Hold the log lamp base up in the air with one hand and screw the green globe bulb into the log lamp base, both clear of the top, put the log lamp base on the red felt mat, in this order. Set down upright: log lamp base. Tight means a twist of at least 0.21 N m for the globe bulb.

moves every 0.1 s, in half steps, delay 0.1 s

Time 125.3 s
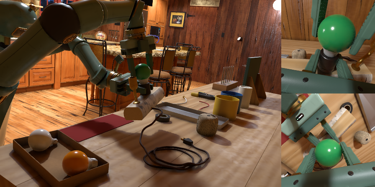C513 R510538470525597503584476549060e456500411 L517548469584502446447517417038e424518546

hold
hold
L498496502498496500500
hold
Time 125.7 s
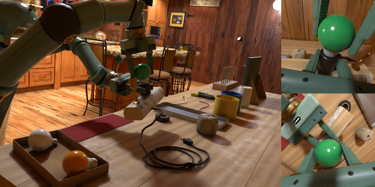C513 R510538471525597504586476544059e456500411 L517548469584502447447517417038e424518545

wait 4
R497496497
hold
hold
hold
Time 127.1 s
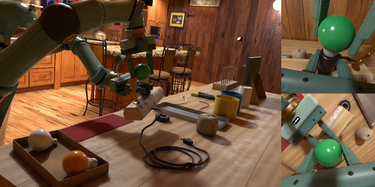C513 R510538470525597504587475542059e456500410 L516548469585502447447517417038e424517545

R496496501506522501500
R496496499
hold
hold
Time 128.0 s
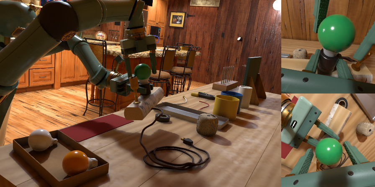C513 R510538470525597504592475531078e455499411 L517549469585502448448516416038e424517545

R496496499500500500508 L498498498
R496494501 L500502500
R494488501 L500510500
R492482500e500500500 L500518502
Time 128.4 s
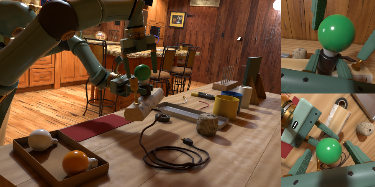C513 R510537470525597504592475531086e454499411 L517550469585502448448516416038e424518545

R491476496e498500498 L488522499500504500500
R492474490e495498495 L469520499499506504500e497498514
R492472480 L449516499499508506500e489482522
R491474469 L436512500498508508500e486476526
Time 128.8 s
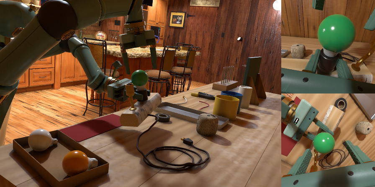C513 R509533469525597504592475531086e454498411 L513555469584503445446515417038e424520546

R492482455 L431514498498510510500e487480530
R494488445 L429516498497512512500e487482530
R493490439 L427518496499512512500
R496496437 L429520496499512514500
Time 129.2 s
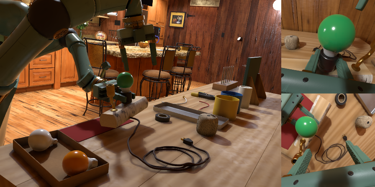C513 R508529459525597504592475531086e451498404 L499559469579509439439509422038e422515552

R498498436 L433522499498514516500
R498500436 L433528497498514516500
R498502438e489522457 L441530497499512512500e495502521
R498502446e492522463 L453534498500508508500
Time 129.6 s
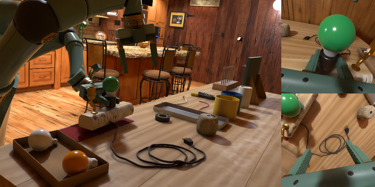C513 R508530445525597504592475531086e448502392 L484565468571518432431501428038e419514559

R500502457e494518472 L469530499
R498500471 L484520500500502502500
R497500485 L492508500
R497498495 L496502499
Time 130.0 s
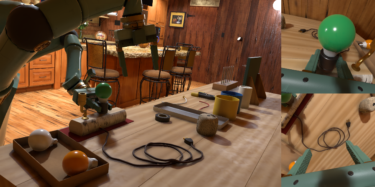C513 R508530438525597504592475531086e447504388 L480570468569519431429500429038e420515560

hold
R498498500
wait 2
L496504499500502502524
hold
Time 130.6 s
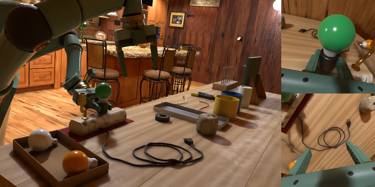C513 R508530438525597504592475531086e447504388 L480570468569520431429500429038e420515560

hold
L498498502500500500500
hold
L492496506
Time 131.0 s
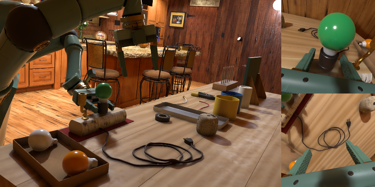C513 R508530438525597504592475531086e447504388 L480570468569520430429500430062e420516560

L484494515
L471488528
L460484540
L454478547e465472543
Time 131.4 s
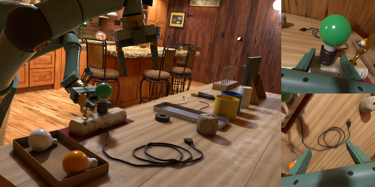C513 R508530438525597504592475531086e447504388 L476569472569520430429499430062e418514563

L452474548
L453470545
L458468540
L471474528
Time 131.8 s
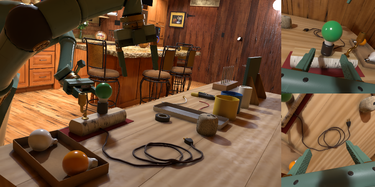C513 R508530438525597504592475531086e447504388 L466564482569520430429499430062e410508573

L481482518
L490490508
hold
hold
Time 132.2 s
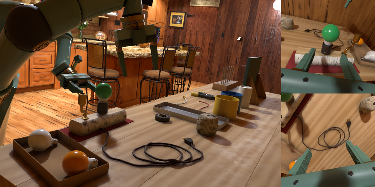C513 R508530438525597504592475531086e447504388 L463561486569520430429499430062e405506578

hold
hold
hold
hold
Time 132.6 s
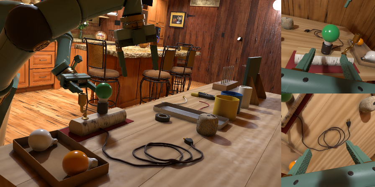C513 R508530438525597504592475531086e447504388 L463561486569520430429499430062e405506578

hold
hold
hold
hold
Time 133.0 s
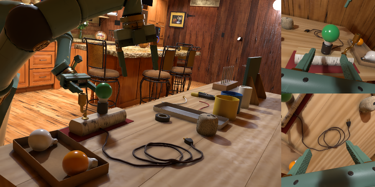C513 R508530438525597504592475531086e447504388 L463561486569520430429499430062e405506578

done
